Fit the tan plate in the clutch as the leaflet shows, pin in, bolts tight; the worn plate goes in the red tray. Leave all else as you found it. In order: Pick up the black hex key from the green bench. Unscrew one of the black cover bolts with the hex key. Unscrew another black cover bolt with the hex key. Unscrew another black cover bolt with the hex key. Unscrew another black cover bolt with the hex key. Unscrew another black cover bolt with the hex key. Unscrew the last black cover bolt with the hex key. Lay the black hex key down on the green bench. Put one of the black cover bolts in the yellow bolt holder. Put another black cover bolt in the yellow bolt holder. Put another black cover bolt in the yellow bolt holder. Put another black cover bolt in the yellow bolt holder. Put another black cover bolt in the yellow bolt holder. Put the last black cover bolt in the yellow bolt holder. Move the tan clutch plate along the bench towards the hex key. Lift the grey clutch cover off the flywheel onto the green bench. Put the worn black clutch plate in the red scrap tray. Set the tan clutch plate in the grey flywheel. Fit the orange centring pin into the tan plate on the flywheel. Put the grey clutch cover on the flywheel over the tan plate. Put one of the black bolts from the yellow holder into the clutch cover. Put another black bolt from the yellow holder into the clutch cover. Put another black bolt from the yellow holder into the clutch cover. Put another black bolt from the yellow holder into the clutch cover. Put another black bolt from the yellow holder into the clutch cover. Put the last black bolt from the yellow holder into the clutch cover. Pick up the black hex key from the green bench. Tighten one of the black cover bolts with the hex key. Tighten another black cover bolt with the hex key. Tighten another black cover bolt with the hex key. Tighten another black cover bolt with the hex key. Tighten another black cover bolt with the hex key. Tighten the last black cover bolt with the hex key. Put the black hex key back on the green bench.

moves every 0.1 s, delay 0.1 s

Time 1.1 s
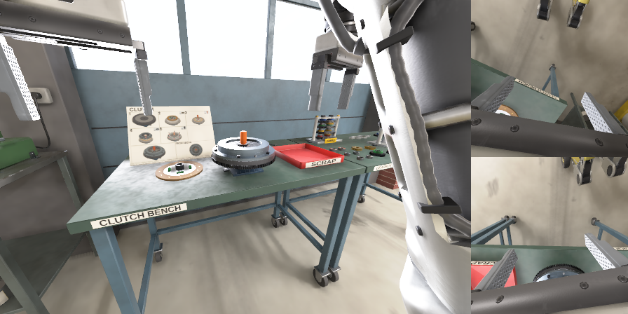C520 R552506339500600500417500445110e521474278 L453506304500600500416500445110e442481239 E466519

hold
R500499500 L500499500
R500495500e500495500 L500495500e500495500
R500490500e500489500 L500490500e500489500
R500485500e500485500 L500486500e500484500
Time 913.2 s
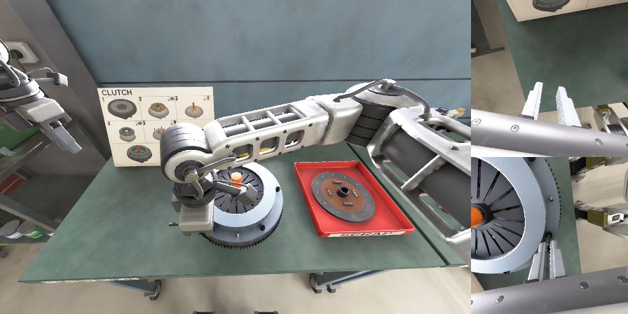C545 R484591285500600500504500400005e553534304 L395569324500600500594500465024e374532257 E500545

R500503500500505500500
R500502501501511500500
R500501502500530500500
R501501503500548500500
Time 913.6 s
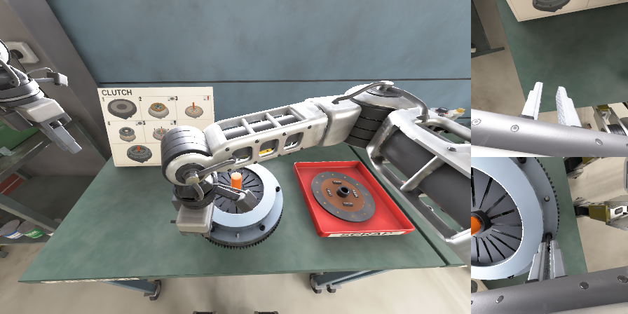C545 R484592286500600500488500401005e553534304 L395569324500600500594500465024e374532257 E500545

R502501503500556500500
R502501503500558500500
R503501502500558500500
R503501501500558500500
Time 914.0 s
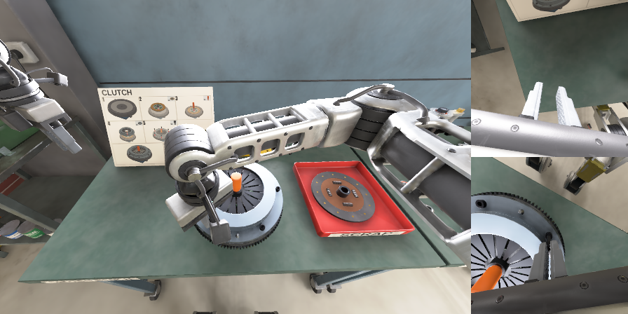C545 R485592287500600500412500452005e555536304 L395569324500600500594500465024e374532257 E500545

R503500500500558500500
R503500500500558500500e502508499
R503500499500558500500
R503500498500558500500
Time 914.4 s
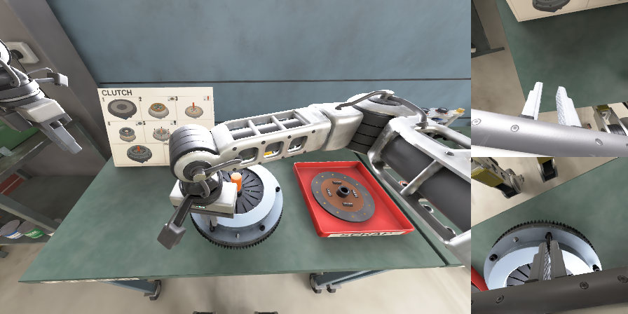C545 R486593287500600500404500527005e556538304 L395569324500600500594500465024e374532257 E500545

R502500497500558500500
R502500497500558500500
R501500496500558501500
R500500496500558501500
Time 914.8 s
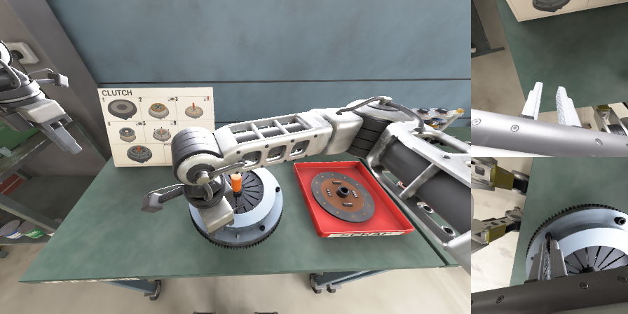C545 R488593286500600501469500595005e557541304 L395569324500600500594500465024e374532257 E500545

R499500496499558500500
R498500496499558500500
R498500497500558500500
R497500497500558501500
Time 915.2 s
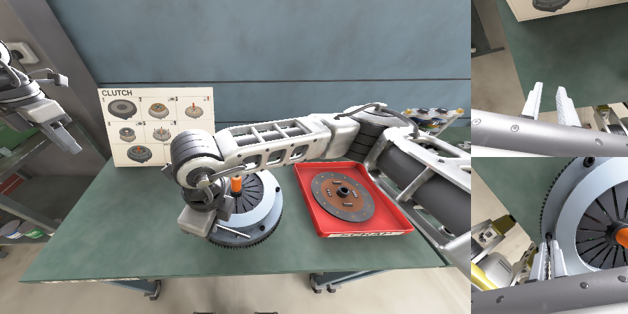C545 R487593284501600500553500585005e556543304 L395569324500600500594500465024e374532257 E500545

R496500498500558501500
R496500499500558500500
R495500499500558500500
R495500500500558501500
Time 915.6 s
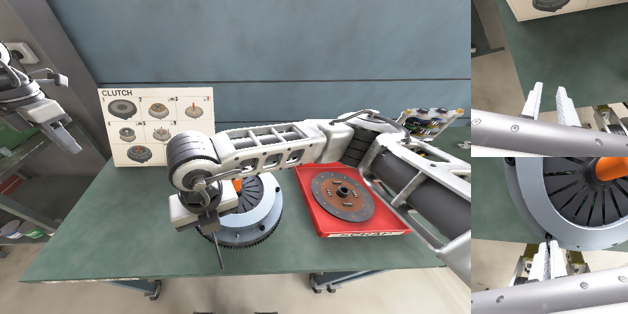C545 R486593283501600500597500524005e555545303 L395569324500600500594500465024e374532257 E500545

R496500501500558501500
R496500502500552501500
R497498501500530500500
R499495501
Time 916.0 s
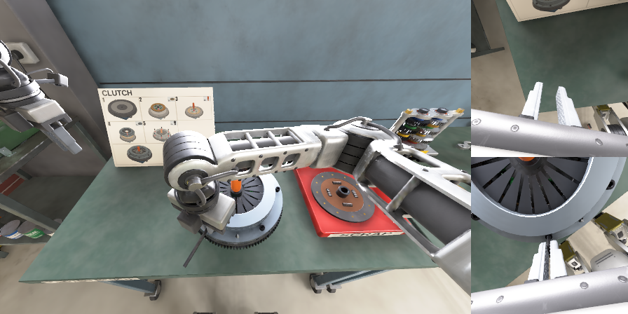C545 R485593284500600500584500446005e553549302 L395569324500600500594500465024e374532257 E500545

R499494500500499501500e500492502
R501495500500486500500e503484504
R503498499500464500500e503484503
R503500499500448500500
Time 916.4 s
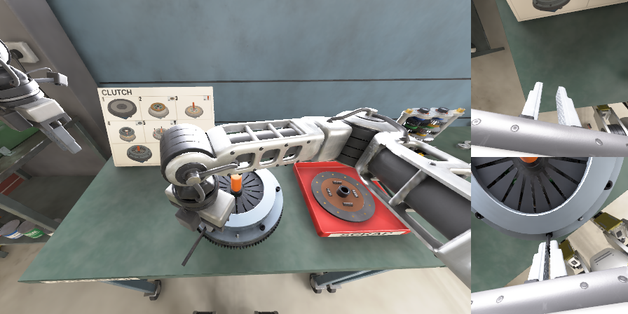C545 R485590284500600500591500460005e553545303 L395569324500600500594500465024e374532257 E500545

R504500499500443500500
R504500500500442500500
R503500502500442500500
R503500502500442500500
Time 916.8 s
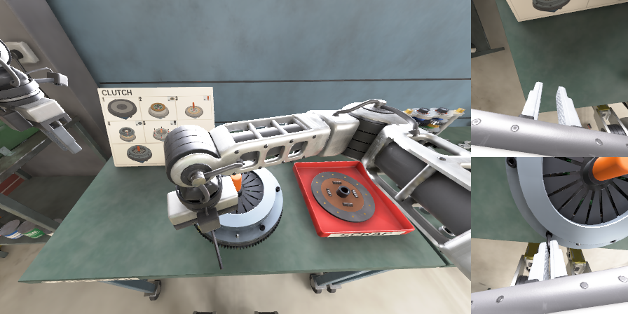C545 R486590284500600500585500553005e555541304 L395569324500600500594500465024e374532257 E500545

R503500502500441501500
R502501503500441501500
R502501503500442500500
R501500503500442500500
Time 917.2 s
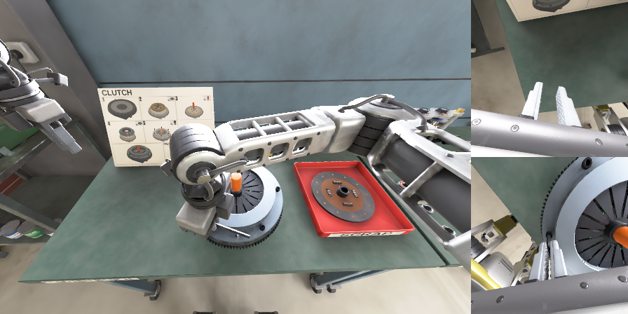C545 R487591285500600500513500599005e557539304 L395569324500600500594500465024e374532257 E500545

R499500504500442500500
R499500504500441500500
R498500503500441500500
R498500503500442500500
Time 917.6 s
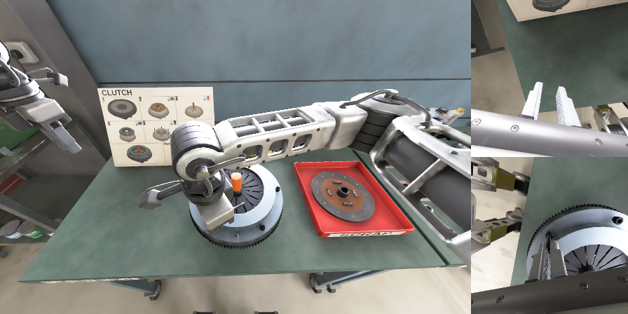C545 R487591286500600500432500573005e557537304 L395569324500600500594500465024e374532257 E500545

R497500502500442500500
R497500501500441500500
R497501500500441500500
R496501500500442500500
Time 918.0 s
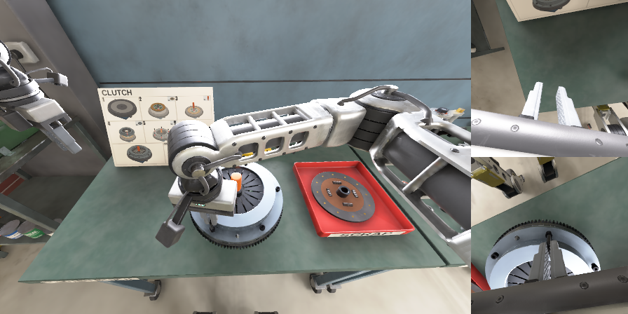C545 R486591287500600500400500493005e555535304 L395569324500600500594500465024e374532257 E500545

R496500499500442500500
R497500498500441500500
R498500498500441500500
R498500498500442500500
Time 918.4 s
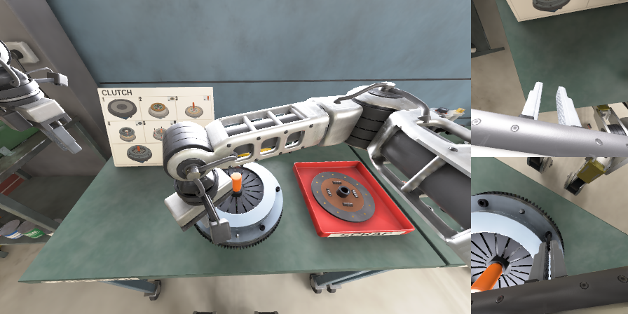C545 R484591286500600500442500419005e554534304 L395569324500600500594500465024e374532257 E500545

R498500497500442500500
R499500497500453500500
R500500498500475500500
hold
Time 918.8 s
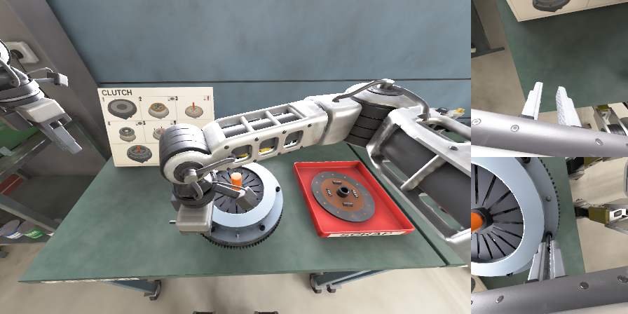C545 R484591285500600500503500400005e553534304 L395569324500600500594500465024e374532257 E500545

hold
hold
R500502500500502501500
R500503501500504501500
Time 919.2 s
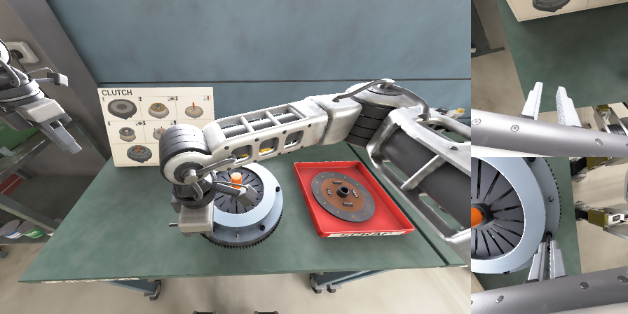C545 R484591285500600500503500400005e553534304 L395569324500600500594500465024e374532257 E500545

R500503501500505500500
R500503501499508500500
R500502502500525500500
R501500503500544500500
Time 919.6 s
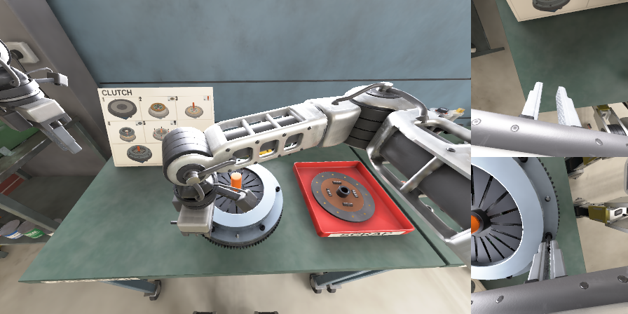C545 R484593286500600500483500402005e554535304 L395569324500600500594500465024e374532257 E500545

R502500503500553500500
R502500503500555500500
R503500502500555500500
R503500502500555500500
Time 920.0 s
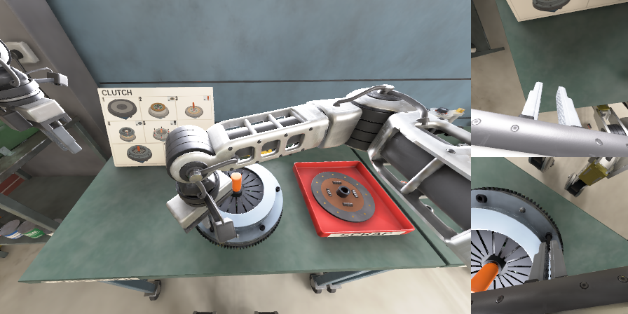C545 R485593287499600500416500445005e555536304 L395569324500600500594500465024e374532257 E500545

R503500501500556499500
R503500500500556499500
R503500500500555500500
R503500499500555500500
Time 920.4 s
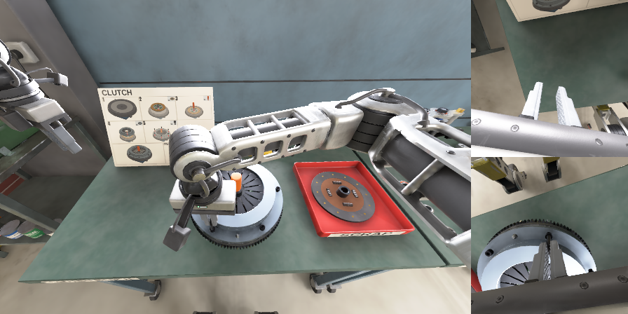C545 R486593287500600500403500525005e556537304 L395569324500600500594500465024e374532257 E500545

R503500498500556500500
R502500498500556500500e501508499
R502500497500556500500
R501500497500556500500
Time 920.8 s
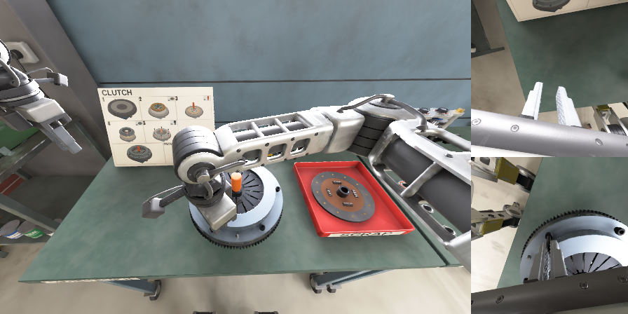C545 R487593286500600500455500589005e557540304 L395569324500600500594500465024e374532257 E500545

R500500497500556500500
R499500497500555500500
R499500497500555500500
R498500497500556500500
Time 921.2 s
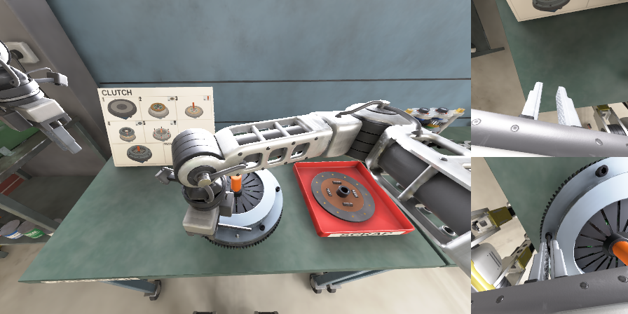C545 R487593285500600500536500593005e556542304 L395569324500600500594500465024e374532257 E500545

R497500497500556500500
R497500498500553500500
R498498499500534500500
R499495500500511500500
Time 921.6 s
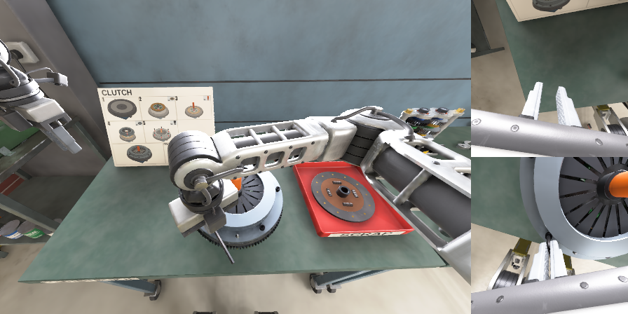C545 R487593284500600499588500547005e555544303 L395569324500600500594500465024e374532257 E500545

R499494500500500500500
R500495500500491500500
R502498501500470500500
R503500502500452500500
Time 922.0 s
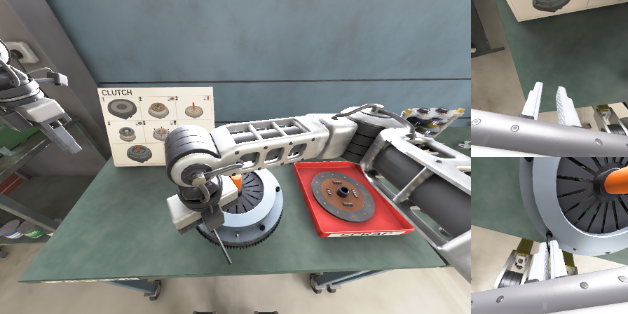C545 R487591284500600500577500563005e555542304 L395569324500600500594500465024e374532257 E500545

R503500503500445500500
R502500503500444501500
R501500503500444500500
R500501503500444500500
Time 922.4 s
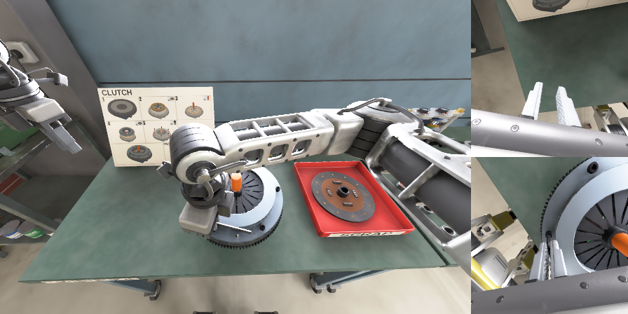C545 R488591285500600500505500600005e557540304 L395569324500600500594500465024e374532257 E500545

R499501503500444500500
R499500504500444500500
R499500503500444500500
R498500502500444500500
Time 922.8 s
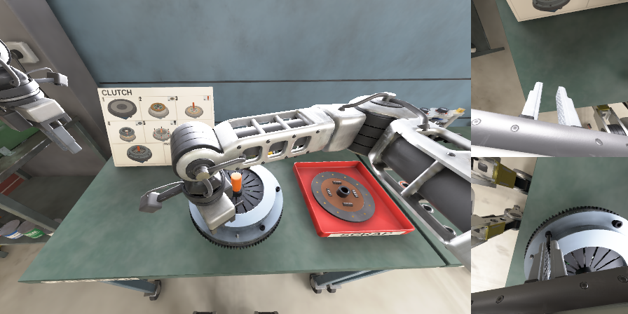C545 R487591287500600500428500570005e557538304 L395569324500600500594500465024e374532257 E500545

R497500502500443500500
R497501502500443500500
R497501501500444500500
R496500500500444500500
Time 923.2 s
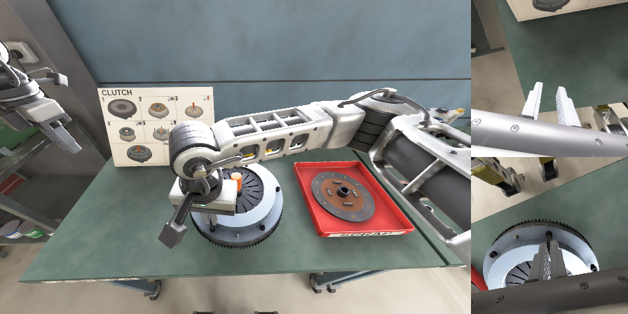C545 R486591287500600500400500502005e556537304 L395569324500600500594500465024e374532257 E500545

R496500499500444500500
R497500498500444500500
R498500497500444500500
R498500497500443500500
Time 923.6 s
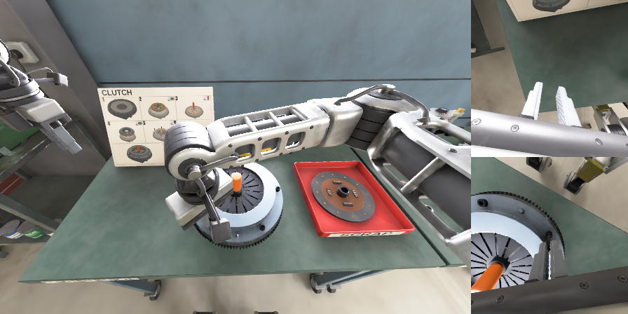C545 R484591286500600500440500420005e554535304 L395569324500600500594500465024e374532257 E500545

R498501497500443500500
R499501498500451500500
R500500499500472500500
hold
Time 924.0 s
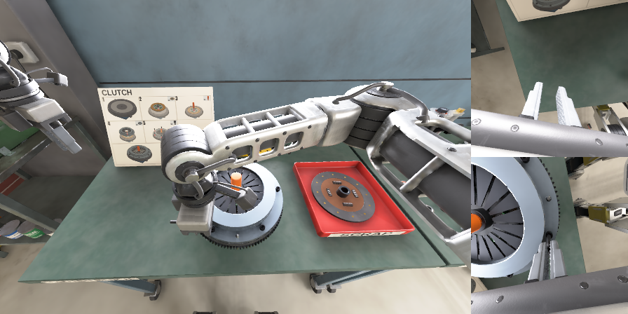C545 R484592286500600500501500400005e553535304 L395569324500600500594500465024e374532257 E500545

hold
hold
R500501500500501500500
R500502499500503500500
R500503500500505500500
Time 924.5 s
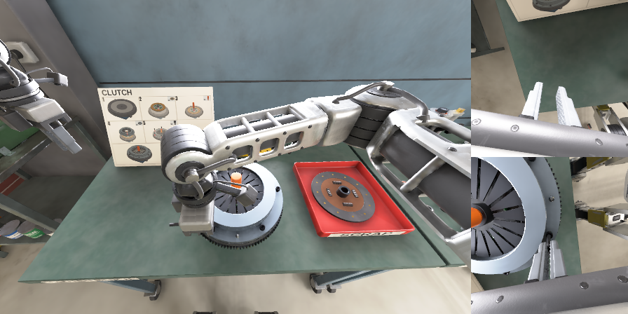C545 R484592285500600500503500400005e553535304 L395569324500600500594500465024e374532257 E500545

R500503500500506500500
R500502501500517500500
R500501502500533500500
R501501503500543500500
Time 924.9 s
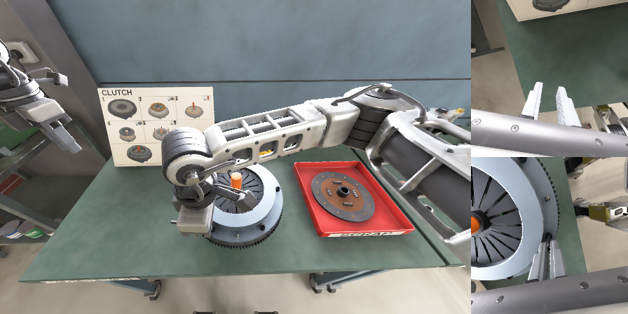C545 R484593286500600500489500401005e553535304 L395569324500600500594500465024e374532257 E500545

R501501503500545500500
R502501502500545500500
R502501502500545500500e504506500
R503501502500545500500
